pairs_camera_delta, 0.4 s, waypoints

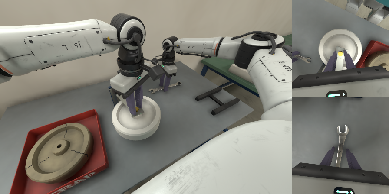R 114 -66 675, -1 70 71, -36 -67 65, 48. L -38 43 409, 0 70 71, -55 60 -58, 29. Base. Head -29 46. Camera 450, 0 -70 -71

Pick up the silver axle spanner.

R: position x=+0 y=+0 z=+0 rotation rx=+0.0 ry=+0.0 rz=-0.7 grip=-40 | L: position x=+0 y=-1 z=+0 rotation rx=+0.1 ry=-22.9 rz=-23.3 grip=-29 | base forward=+0 left=+0 turn_left=+0.0
